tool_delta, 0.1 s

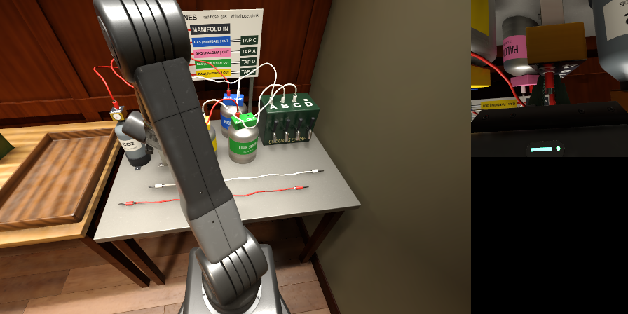R -312 478 678, -12 52 85, -99 0 -14, 14. Base. Head -2 45. Camera 697, 0 71 71, 100 0 0

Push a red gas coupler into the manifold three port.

R506499503500504500486 B500500500
